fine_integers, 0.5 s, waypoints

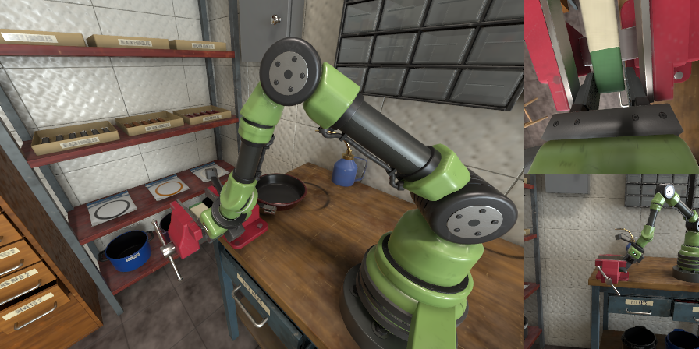R 364 107 83, 55 -8 -83, -14 -99 1, 42. Camera 58 310 432, 56 -67 -49, -77 -64 0
36405,10693,8304,29582,-1992,8913,4235

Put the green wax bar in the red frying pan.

39387,10453,9672,30015,-2045,7716,4235
